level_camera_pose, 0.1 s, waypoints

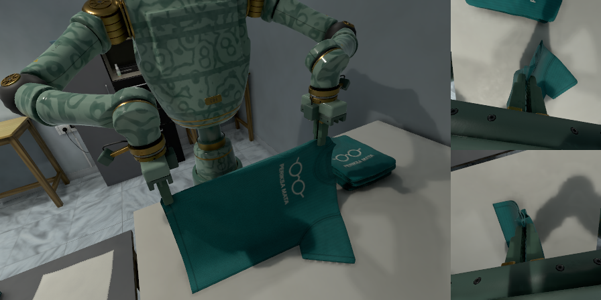R -185 349 392, 0 100 1, -38 -1 92, 4. L 211 349 555, 0 100 1, 38 1 -93, 4. Base. Camera 1311, -8 53 85, 99 14 0
R454587348500600501462499592004 L553587389500600501538501407004 B500500500

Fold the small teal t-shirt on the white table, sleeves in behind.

R454590349499600500463500593006 L552590390500600501538501408000
